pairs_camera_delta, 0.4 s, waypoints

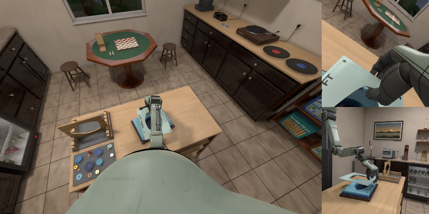R -99 8 1031, -2 59 81, -31 -77 56, 32, tips 20 28 149, 31 79 150, 8 80 149, -13 52 67. Base. Camera 954, 0 -59 -81

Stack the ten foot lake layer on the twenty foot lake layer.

position x=+54 y=-5 z=+3 rotation rx=+0.0 ry=+15.7 rz=+20.7 grip=-14 thumb thumb_x=+4 thumb_y=+39 thumb_z=-14 index index_x=-3 index_y=-20 index_z=-6 middle middle_x=-1 middle_y=-18 middle_z=-7 ring ring_x=+0 ring_y=-1 ring_z=+1 | base forward=+0 left=+0 turn_left=+0.0
